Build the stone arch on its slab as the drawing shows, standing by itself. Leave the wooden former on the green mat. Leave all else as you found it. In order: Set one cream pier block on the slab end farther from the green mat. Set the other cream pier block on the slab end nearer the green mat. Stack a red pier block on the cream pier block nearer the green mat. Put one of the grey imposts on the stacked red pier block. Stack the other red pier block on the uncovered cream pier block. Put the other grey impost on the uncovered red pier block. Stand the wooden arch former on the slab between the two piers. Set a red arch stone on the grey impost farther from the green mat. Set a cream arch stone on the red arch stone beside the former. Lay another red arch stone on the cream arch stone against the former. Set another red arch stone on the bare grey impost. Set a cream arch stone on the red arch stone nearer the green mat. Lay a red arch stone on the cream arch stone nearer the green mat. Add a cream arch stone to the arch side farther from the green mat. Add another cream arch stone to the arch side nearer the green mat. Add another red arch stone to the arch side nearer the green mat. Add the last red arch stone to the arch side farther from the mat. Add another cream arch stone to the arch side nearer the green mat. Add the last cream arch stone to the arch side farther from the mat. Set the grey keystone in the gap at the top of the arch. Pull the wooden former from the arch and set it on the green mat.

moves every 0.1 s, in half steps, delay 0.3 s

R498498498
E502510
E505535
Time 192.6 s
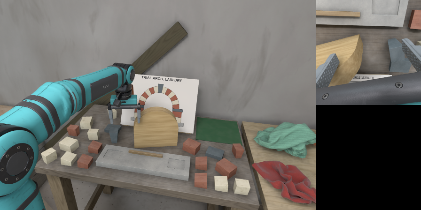C528 R463634450500600500400500493110

E509564
E512584
E512581
E509557
hold
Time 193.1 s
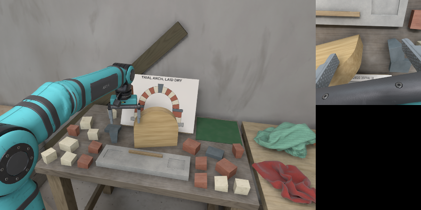C528 R463634450500600500400500493110

hold
hold
hold
hold
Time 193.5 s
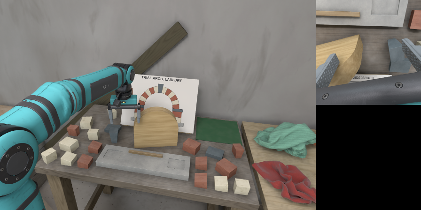C528 R463634450500600500400500493110

hold
R500480498
R498460498
R494422500502500500500
R488392501504500500500
R480368505506500500500
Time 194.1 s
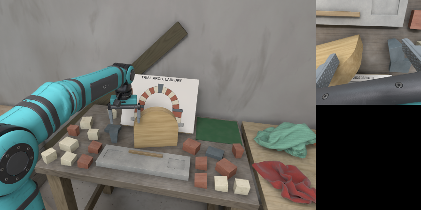C528 R463633450500600500400500493110

R472356506508500501500
R461354509508500501500
R453356513510500501500
R439362518512500501500
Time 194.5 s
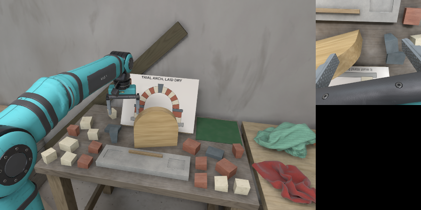C528 R461616451500600502400500493110

R426368523516500501500
R412378526518500501500
R400388531518500501500
R385404534518500501500
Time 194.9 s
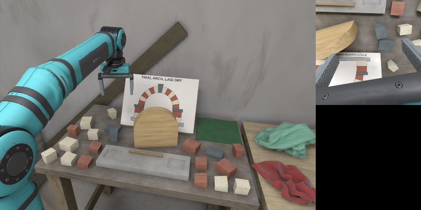C528 R453594454500600508400500493110

R375418538518500503500
R373438536518500503500
R381454534518500503500
R404472528514500503500
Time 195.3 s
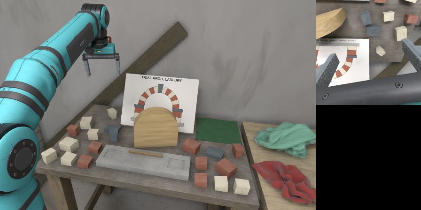C528 R437576459500598517400501493110

R431484519510500503500
R459492509
hold
R494498500502500500500
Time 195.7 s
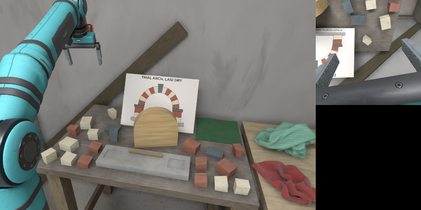C528 R420569464499597526400500494110

hold
hold
R500498498
hold
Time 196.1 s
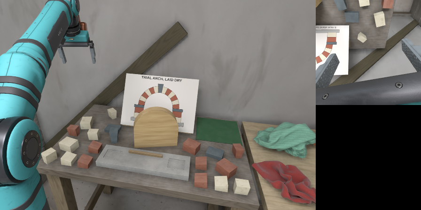C528 R416569465498596527400500494110

hold
R500496496
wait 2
R516498493
R537500486
R574506477
R604512467500502500500
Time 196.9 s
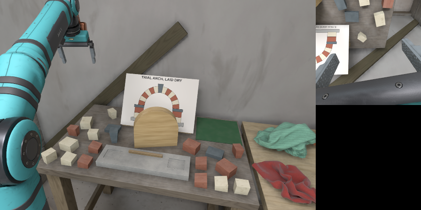C528 R416569465498596528400500494110

R629522462500504500500
R639528459
R643534458500506500500
R642538458500508498500
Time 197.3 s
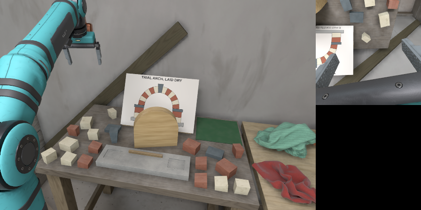C528 R428570462498596528400500494110

R642540459500510498500
R644544459500510498500
R643544461500512498500
R644544463500512498500
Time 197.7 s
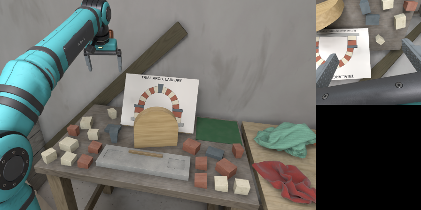C528 R450576456499596528400499497110

R644540461500512498500
R647534463500512498500
R649528462500514498500
R650518462500514498500
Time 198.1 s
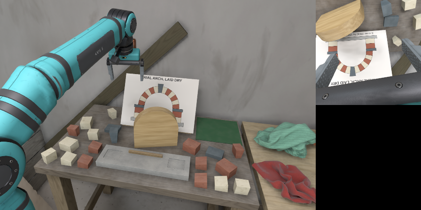C528 R473583450500596528400499503110

R650504463500514498500
R649488462500512498500
R645470464498512498500
R639450464498510498500
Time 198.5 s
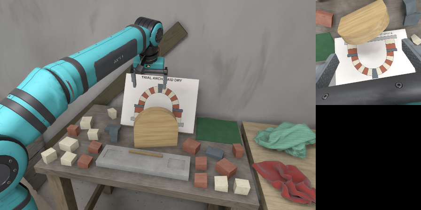C528 R497588445502596528401499510110

R619430469498508498500
R595416475500508498500
R560422484
R533436490
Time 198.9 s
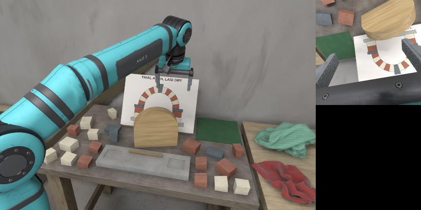C528 R520583439504596527401499516110

R511460496
hold
hold
hold
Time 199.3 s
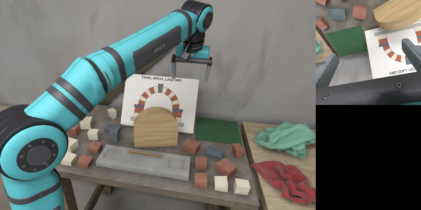C528 R530572437505596527402500519110

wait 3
R495496497
hold
hold
R484504503500500500466
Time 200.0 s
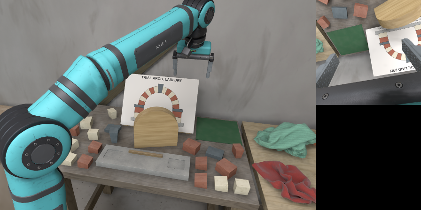C528 R530570437505596527402500519110

R470516512500498500500
R438532528498496500500
R412546541498492500500
R389556551496490501500
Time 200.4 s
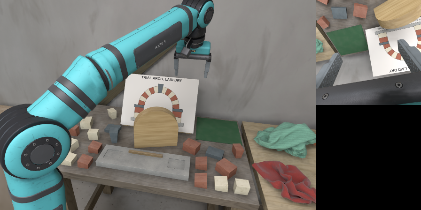C528 R529571437505596527402500519076

R380560556496488501500
R374562559494488501500
R373560561494486501500
R373560560492486501500
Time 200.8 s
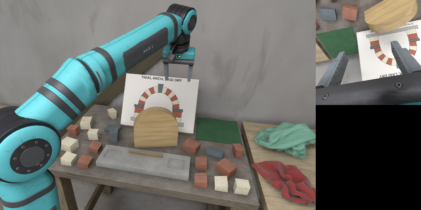C528 R513580445504597525401500514076

R372558560492488503500
R371558561492490503500
R372558561492490503500
R371556562492492500500
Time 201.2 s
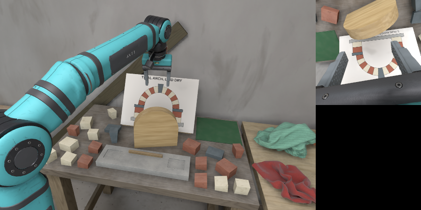C528 R494590455502598521400501507076

R373558562492492500500
R372558560492494502500
R373560559490496502500
R373562558492496502500
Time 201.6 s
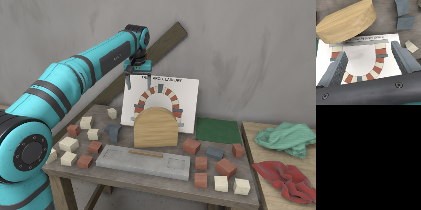C528 R473599465501599517400501502076

R374564559492496502500
R376564559492496500500
R376566558492496500500
R378568557492494500500
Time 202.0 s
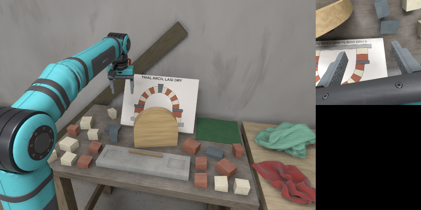C528 R453610475500599511400500500076

R377572556494494502500
R379574555494494502500
R382578554494494502500
R384582554494494502500
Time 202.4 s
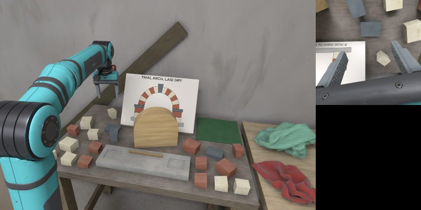C528 R434621484501600507400501497076

R389586553494494502500
R393594550
R403600546496496502500
R417606536496496500500
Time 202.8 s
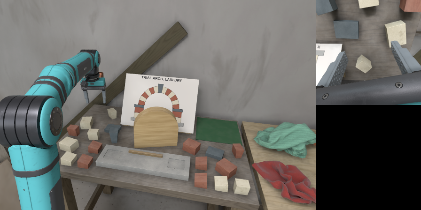C528 R415634493500600503400500494076

R436604529
R458586519498498500500
R479564508
R492534501
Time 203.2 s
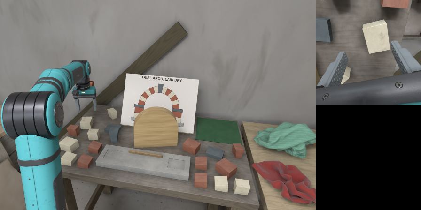C528 R401651500501600500400501491076

hold
hold
R500500498
hold
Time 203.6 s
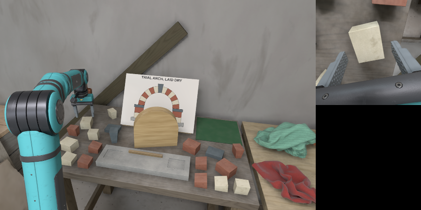C528 R398659502500600500400500491076

hold
hold
hold
R504498498
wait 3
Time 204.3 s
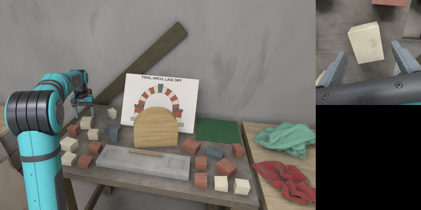C528 R398659502500600500400500491076

hold
R500514500
R502530500
R502546500
R502548500
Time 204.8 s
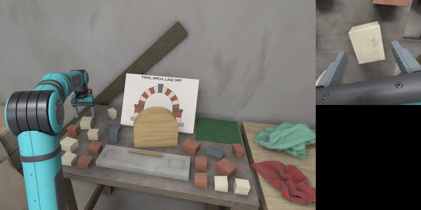C528 R398660502500600500400500491076

R500544500
R500536498
R500526498
R500514498500500500471
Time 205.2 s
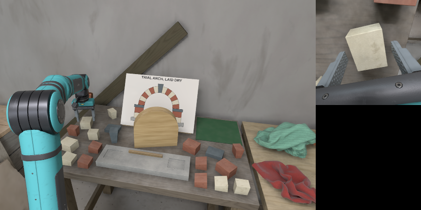C528 R399667502500600500400500491076

hold
hold
hold
R500498498
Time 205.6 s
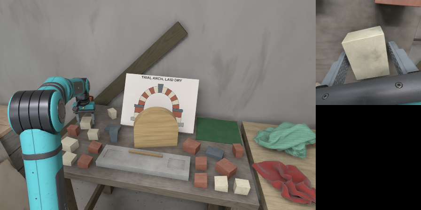C528 R399671502500600500400500491056

R500484498
R502466496500504502500
R511432485500516502500
R525402468502532500500
R542388447502552500500
R557390427500566500500
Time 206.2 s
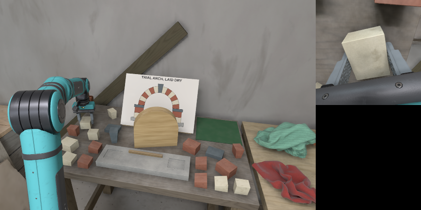C528 R399669502500600500400500492056

R570406412500576500500
R576420402500578500500
R579436392499576498500
R583450387499574498500
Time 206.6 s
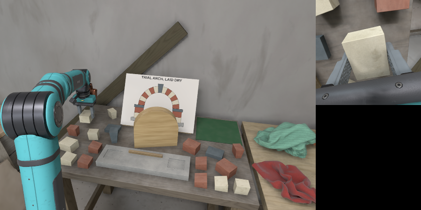C528 R405653494499600500402499520056

R585462385497574499500
R586472382498572501500
R587484381500572500500
R588496382499572499500
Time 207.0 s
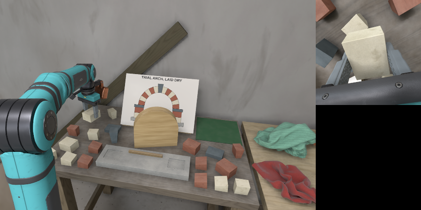C528 R418643477500600501419500559056

R587510382498576499500
R584526385498578499500
R578546392498582499500
R571564401498582499500
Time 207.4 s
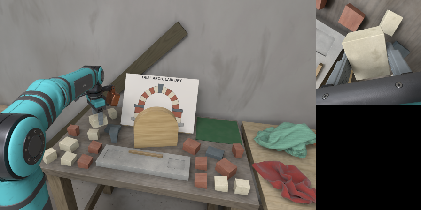C528 R432641458499600500449499586056

R559580419498576499500
R546586438500566498500
R530576459500548498500
R517558475500530498500
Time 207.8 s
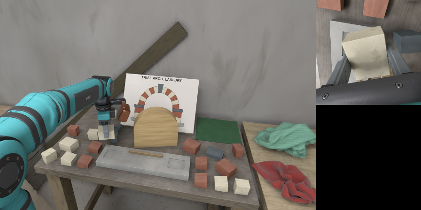C528 R444649442499600500491500600056

R506532487
hold
R499500496500502500500
R500496498
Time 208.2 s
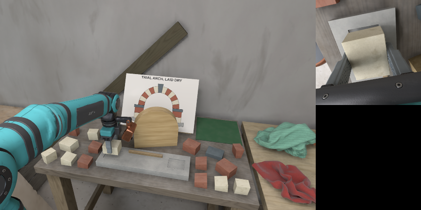C528 R449661435500600500517500598056

hold
hold
R500496498
hold
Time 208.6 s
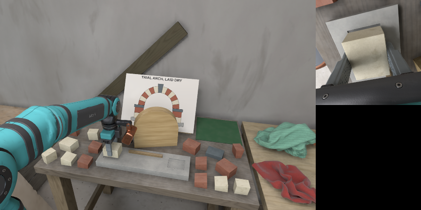C528 R449662435500600500519500598056

R498496498
hold
hold
R500496498
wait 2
R500502498
R500508498
R500512498
R500510498
hold
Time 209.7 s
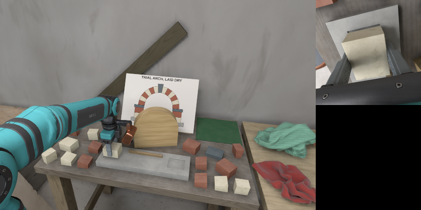C528 R449663435500600500519500598056

R500502498
hold
hold
R500500498500500502516
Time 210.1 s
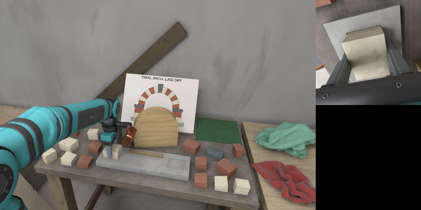C528 R449665435500600500519500598056

hold
hold
hold
R500496498
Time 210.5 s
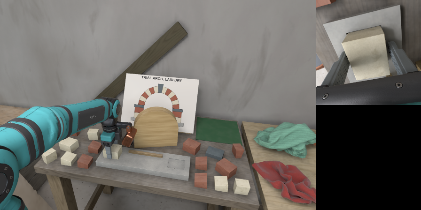C528 R449665435499600500519500598072

R500482498
R498460498500500498500
R492428502
R479400506500502498504
R454388513500504500500
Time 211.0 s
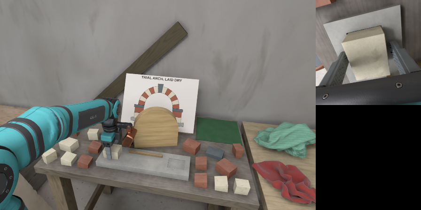C528 R449664435499600500519500598072

R427390520500506500500
R400408530500508500500
R381428535500510500500
R369456539500512502500
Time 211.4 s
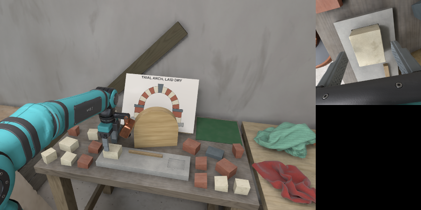C528 R445649436500600500520500598076

R361478539500512502500
R360506540500512502500
R362526540501512502500
R368552539501514502500
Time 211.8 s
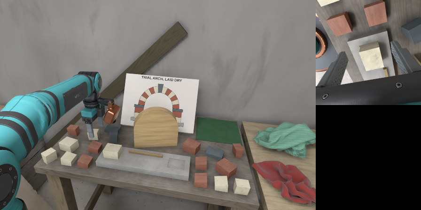C528 R427638442501600500526500597076

R377570536501514502500
R396586530501514502500
R419592522499512503500
R448580515
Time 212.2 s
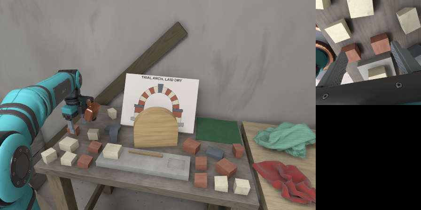C528 R405643449501600500532500595076

R471560507
R488534503501502502500
R495516498
hold
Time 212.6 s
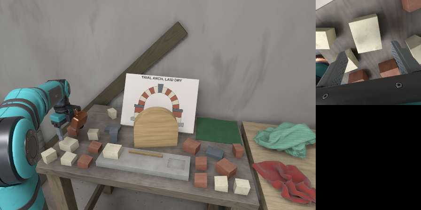C528 R392656453500600500538500592076

hold
hold
R502514499
R502532499
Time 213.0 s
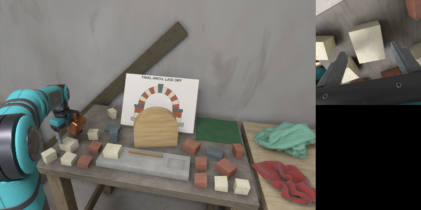C528 R391660453500600500539500592076

R502546499
R501550497
R499544498
R499536498
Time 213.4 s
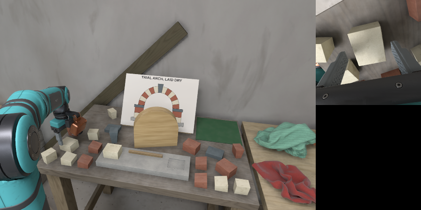C528 R391663453500600500539500592076

R499526498
R501516497
hold
hold
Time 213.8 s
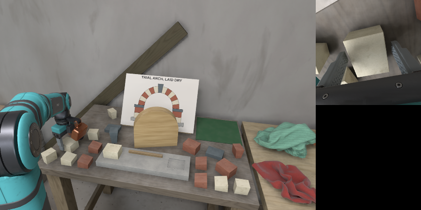C528 R391670453500600500539500592076

hold
R500498500500500500471
hold
hold
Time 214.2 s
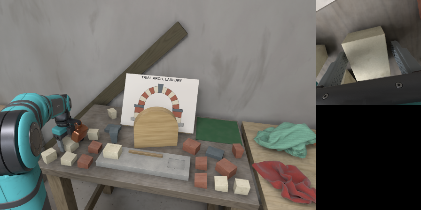C528 R391671453500600500539500592076

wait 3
R501488497
R501474497
R511446495
R529414492
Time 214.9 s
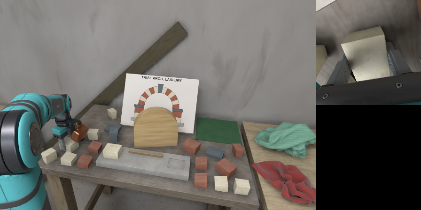C528 R391671453500600500539500592056

R556394488
R583394480
R607404477500498500500
R623422472
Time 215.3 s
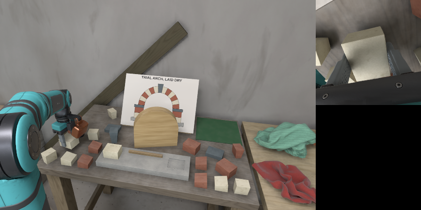C528 R395661452500600500539500592056

R631434471
R637446470
R640452467
R642458466
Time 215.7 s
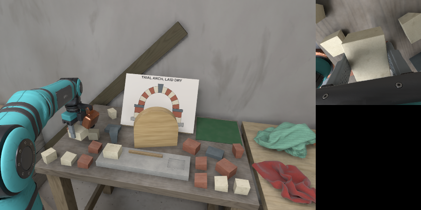C528 R413648449499600500538501593056

R643464465501498497500
R643468465
R645472465
R645476464499498498500
